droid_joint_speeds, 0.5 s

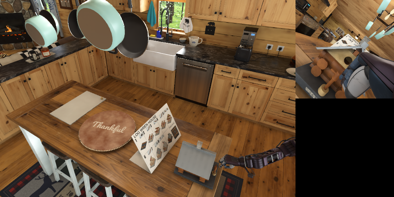R joints 6 21 -25 97 -33 -47 61, 540 -181 1024, 50 -12 -86, 83 -20 52, 0, tips 18 37 67, 14 42 105, 5 37 63, -8 34 55, -19 32 51. Torso joints 913. Base. Camera 928 557 2043, 7 -81 -58, -100 -7 -1

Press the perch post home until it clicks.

[-0.39, 0.00, -0.10, 0.81, -0.14, -0.49, -0.17, 1.00, 0.000, 0.000, 0.000, 0.000, -0.007, -0.002, 0.000, 0.000, 0.000, 0.000, 0.000, 0.000, 0.000, 0.000, 0.000, 0.001, 0.000, 0.000, 0.000]
